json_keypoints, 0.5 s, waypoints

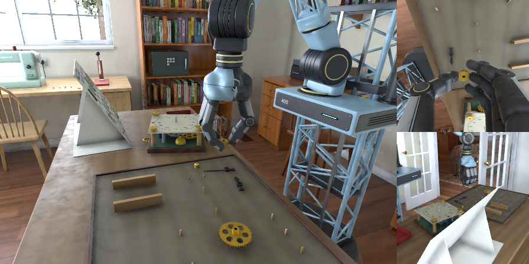R 586 169 142, -1 -1 -100, 94 -35 0, 21, tips 0 -21 175, 30 15 177, 0 23 179, -30 15 177. Base. Camera 912 663 396, -42 -83 -38, -89 45 2
{"arm": {"points": [587.1, 169.6, 262.4, 567.1, 175.9, 142.4, 605.6, 161.5, 142.3], "thumb": [0.0, -21.2, 175.4], "index": [30.3, 14.7, 177.0], "middle": [0.0, 23.1, 179.0], "ring": [-30.3, 15.2, 177.1]}, "base": [0.0, 0.0, 0.000]}

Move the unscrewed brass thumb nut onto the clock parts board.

{"arm": {"points": [601.8, 233.8, 187.4, 591.3, 241.7, 67.3, 612.6, 225.5, 67.4], "thumb": [0.0, -15.4, 173.4], "index": [30.3, 15.3, 177.1], "middle": [0.0, 12.0, 175.3], "ring": [-30.3, 14.6, 176.6]}, "base": [0.1, 0.0, 0.000]}
